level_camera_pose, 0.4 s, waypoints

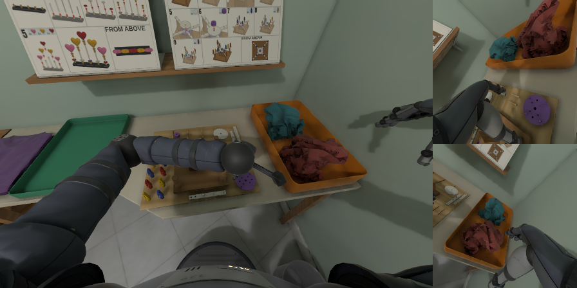R 439 251 233, 0 100 0, 0 0 100, 96, tips 15 -12 123, 21 106 124, 4 106 125, -13 107 122, -28 104 102. L 92 444 290, -9 99 12, -49 6 -87, 96, tips 15 11 123, 23 -101 126, 6 -105 125, -10 -40 66, -21 -39 60. Base. Head 0 49. Camera 570, 0 75 66, 100 0 0
R610563308500600500500500600096t500500500i500500500m500500500r500500500l500500500 L523611323491599512451506413096t500500500i500500500m500500500r500500500l500500500 B500500500 E500500

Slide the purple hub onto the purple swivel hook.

L530627320500600500464500407095t500501501i501495498
